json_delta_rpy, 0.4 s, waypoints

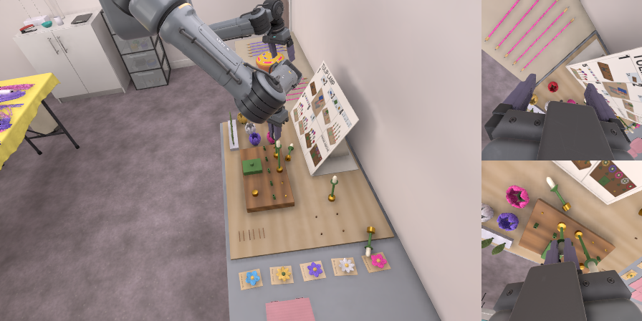R 320 -96 178, 0 0 -100, 67 -75 0, 12. L 423 281 296, 17 1 -99, 61 -78 10, 94. Base. Camera 214 -925 928, -4 69 -72, 99 -8 -13

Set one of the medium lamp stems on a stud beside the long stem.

{"right": {"position": {"x": 0.7, "y": -0.9, "z": -11.8}, "rotation": {"roll": 0.0, "pitch": -0.2, "yaw": -0.5}, "grip": 0.00}, "left": {"position": {"x": 0.0, "y": -0.2, "z": 0.0}, "rotation": {"roll": 0.2, "pitch": -0.1, "yaw": -0.2}}, "base": {"forward": -0.1, "left": -0.4, "turn_left": 0.0}}
